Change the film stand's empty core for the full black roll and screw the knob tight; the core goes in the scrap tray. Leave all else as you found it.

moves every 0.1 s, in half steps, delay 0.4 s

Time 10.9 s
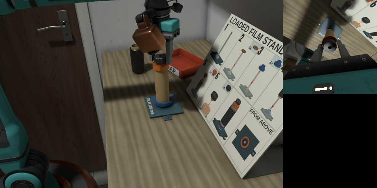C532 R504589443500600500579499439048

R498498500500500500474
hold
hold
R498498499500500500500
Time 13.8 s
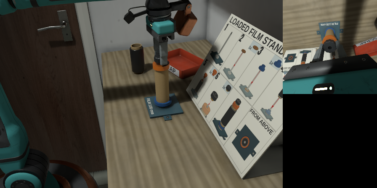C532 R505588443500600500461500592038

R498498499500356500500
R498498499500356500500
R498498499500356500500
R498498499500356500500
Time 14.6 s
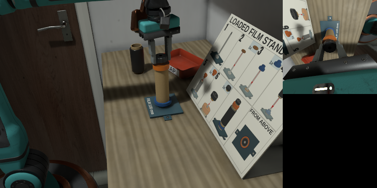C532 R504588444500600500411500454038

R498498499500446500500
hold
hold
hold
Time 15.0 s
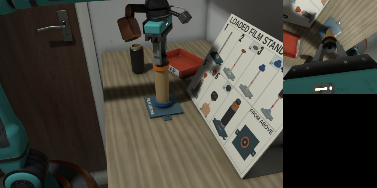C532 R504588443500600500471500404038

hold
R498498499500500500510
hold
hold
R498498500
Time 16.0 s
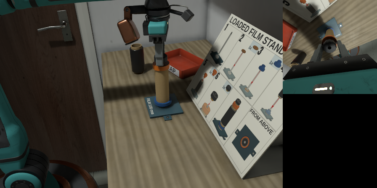C532 R504588443500600500485500401048

R498498500500644500500
R498498500502644500500
R498498499501642498500
R498496499500642498500
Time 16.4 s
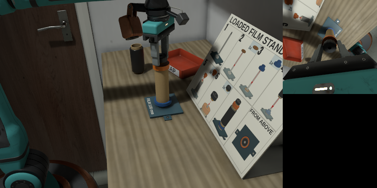C532 R504588443500600500440500420048

R498496499500642500500
R498498500500644500500
R498498500502644500500
R498498500500644498500
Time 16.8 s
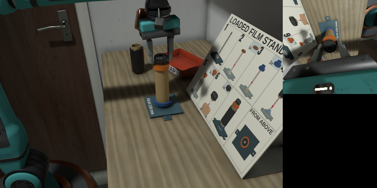C532 R504588443500600500401500490048

R498498500500642498500
R498498500500642500500
R498498500502642500500
R498498499500644500500
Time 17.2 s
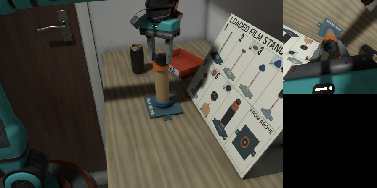C532 R504588443500600500425500566048

R498498499500644500500
R498498499500644500500
R498498500500642500500
R498498500500642500500
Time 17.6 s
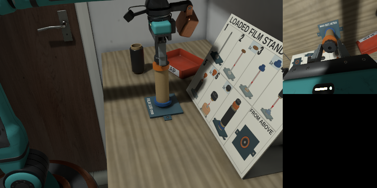C532 R504588443500600500497500600048

R498498500500642500500
R498498500500644500500
R498496500500644500500
R498498500500644500500
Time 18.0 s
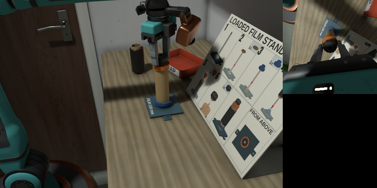C532 R504588443500600500571500570048

R498498500500642500500
R498498500500642502500
R498498499500642502500
R498498499500620502500
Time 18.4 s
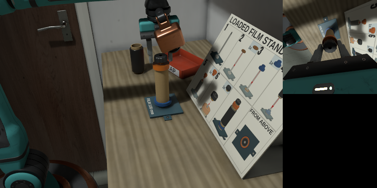C532 R504588443501600500600500496048

R498498499500576500500
hold
hold
R498498500500500500474
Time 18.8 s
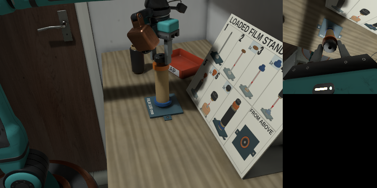C532 R504588443500600500565500424048

hold
R498498500500500500500
hold
hold
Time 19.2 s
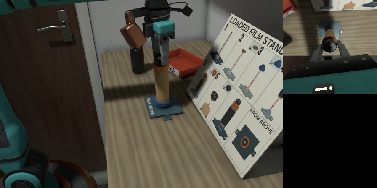C532 R504588443500600500536500407048

hold
R498498500500454500500
R498498500500408500500
R498498499500370500500
R498498499500360500500
R498498500500358500500
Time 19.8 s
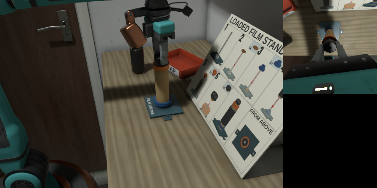C532 R504588443500600500537500407038

R498498500500358500500
R498498500500358500500
R498498500500356498500
R498498500500356498500
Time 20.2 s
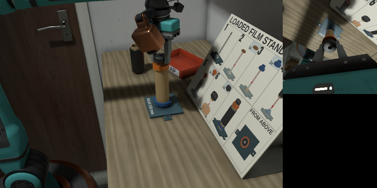C532 R504588443500600500588500453038

R498498500500356498500
R498498500500358498500
R498498500500358498500
R498498500500356498500
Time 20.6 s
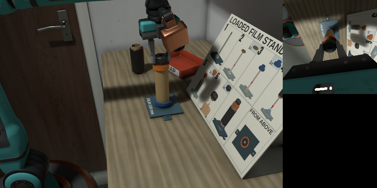C532 R504588443500600500595500532038

R498498500500356498500
R498498500500356498500
R498498500500358498500
R498498500500356500500
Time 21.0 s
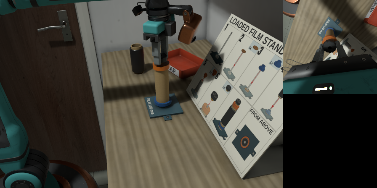C532 R505588443500600500541500591038

R496498501500356500500
R496498501500356500500
R496498499500358500500
R496498499500358500500
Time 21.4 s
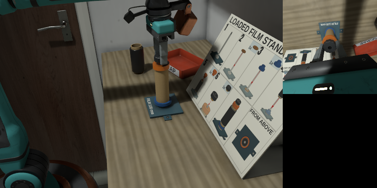C532 R505588443500600500461500592038

R496498499500358500500
R496498499500356500500
R498498499500356500500
R498498499500356500500
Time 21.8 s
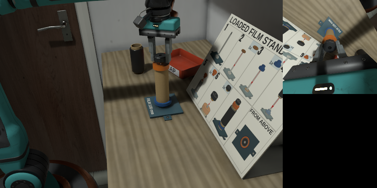C532 R504588444500600500406500534038

R498498499500356500500
R498498499500356500500
R498498499500364500500
R498498499500402500500
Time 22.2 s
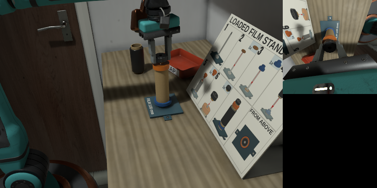C532 R504588444500600500411500454038

hold
hold
hold
hold
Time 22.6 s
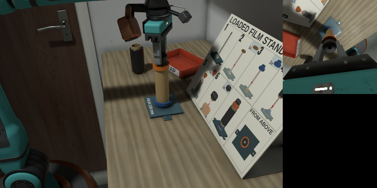C532 R504588443500600500471500404038

hold
R498498499500500500510
hold
hold
hold
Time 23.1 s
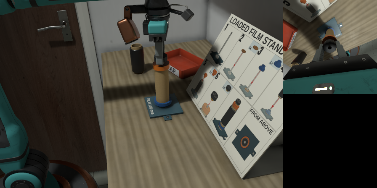C532 R504588443500600500485500401038

R498498500500524500500
R498498500500568500500
R498498500500610500500
R498498500500634500500
R498498500500640500500
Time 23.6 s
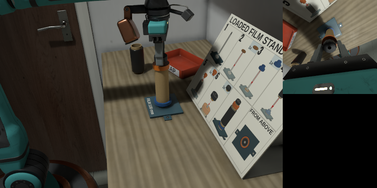C532 R504588443500600500485500401048

R498496500500642500500
R498496500500642500500
R498498499500644498500
R498498499501644498500
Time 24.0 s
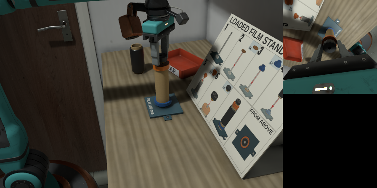C532 R504588443500600500440500420048

R498498499501644498500
R498498500502644500500
R498498500500642500500
R498498500500642500500
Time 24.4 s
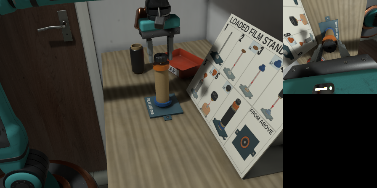C532 R504588443500600500401500489048

R496498501500642500500
R496498501500644500500
R498498500500644500500
R498498500500644498500
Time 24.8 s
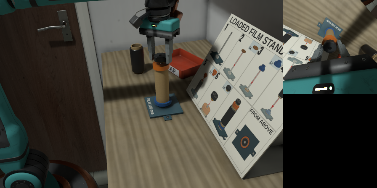C532 R504588443500600500425500566048

R498498499500642498500
R498496499500642498500
R498496499500642500500
R498498500500644500500
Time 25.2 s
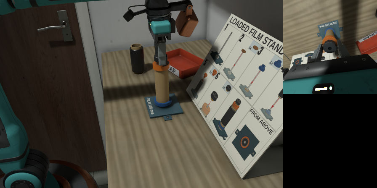C532 R504588443500600500497500600048

R498498500500644500500
R498498500500644500500
R498498500500642500500
R498498500500642500500
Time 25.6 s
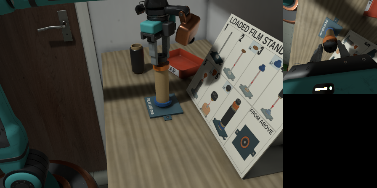C532 R504588443501600500571500570048

R498498500500642500500
R498498500500644500500
R498498500502644500500
R498498500502620500500
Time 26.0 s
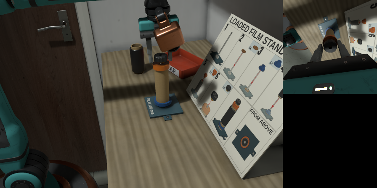C532 R504588443501600500600499496048

R498498499502574500500
R498498499500534502500
hold
R498498500500502500474
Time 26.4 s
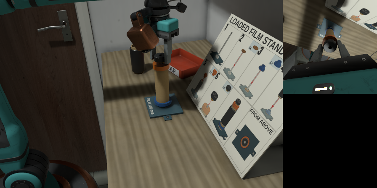C532 R504588443501600500565499424048

hold
hold
R498498500500498500500
hold
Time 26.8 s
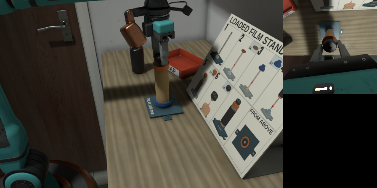C532 R504588443500600500536500407048

hold
hold
R498498500500454500500
R498496500500408500500
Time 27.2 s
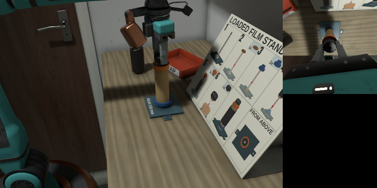C532 R504588443500600500536500407038

R498496500500372500500
R498496500500362500500
R498496500500358500500
R498496500500356500500
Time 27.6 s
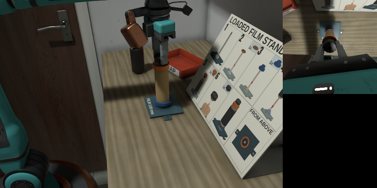C532 R504588443500600500547500412038

R498496500500356500500
R498496500500356500500
R498496500500358500500
R498496500500358498500
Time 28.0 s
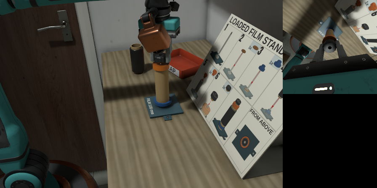C532 R504588443500600500596500471038

R498496500500358498500
R496496501500356500500
R496496501500356500500
R496496501500356500500
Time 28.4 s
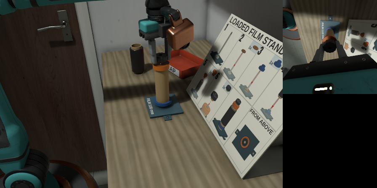C532 R505588443500600500586500551038

R496496501500356500500
R496496501500356500500
R496496501500356500500
R496496501500358500500
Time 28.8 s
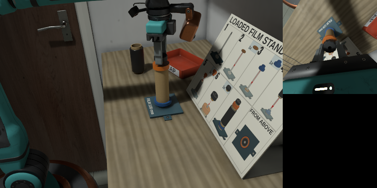C532 R505588443500600500522500598038

R496496499500358500500
R496496499500358500500
R496496499500356500500
R496496499500356500500
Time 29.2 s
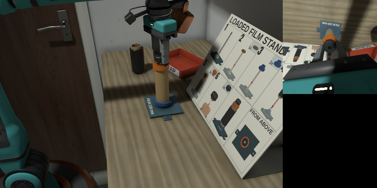C532 R505588444500600500443500582038

R496496499500356500500
R496496499500356500500
R496496499500356500500
R496496499500358500500
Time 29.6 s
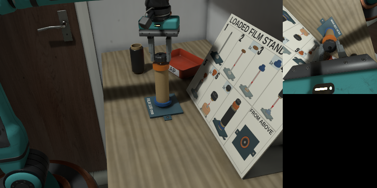C532 R504588444500600500401500514038

R496496499500358500500
R496496499500364500500
R496496499500402500500
R496496499500446500500
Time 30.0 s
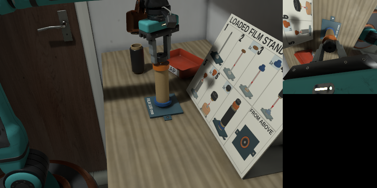C532 R504588444500600500422500437038

hold
hold
hold
hold
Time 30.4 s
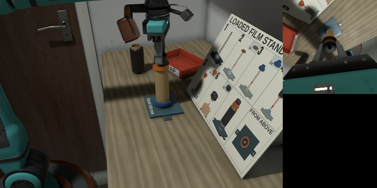C532 R504588443500600500481500402038

R498498500500500500500
hold
hold
hold
R498498500500500500510
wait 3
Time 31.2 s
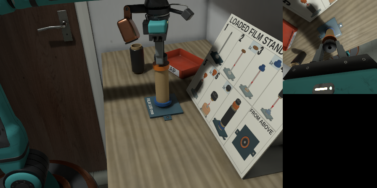C532 R504588443500600500486500401038

R498498499500518500500
R498498499500558500500
R496496499500600500500
R496496499500628500500
R496496499500638500500
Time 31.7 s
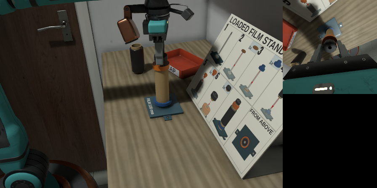C532 R504588444500600500486500401048

R498498500500642500500
R498498500502642500500
R498498500501644498500
R498498499500642498500
